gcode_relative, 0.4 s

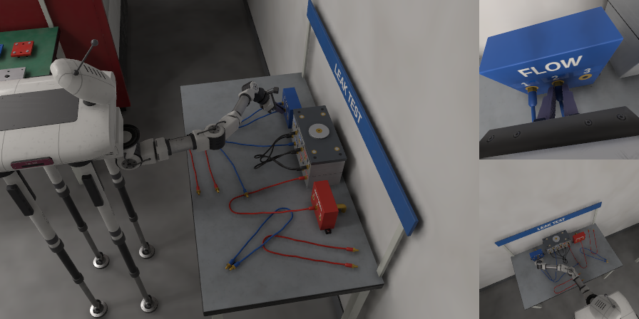R 962 340 61, 71 -2 -70, -1 -100 1, 14. Base. Camera 513 -1250 1621, 9 64 -76, 99 -16 -2

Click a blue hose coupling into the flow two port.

G91 G1 X-14.3 Y0.3 Z0.1 A0.0 B0.0 C0.0 S0.0
M100 (base) 0.9 0.3 0.0
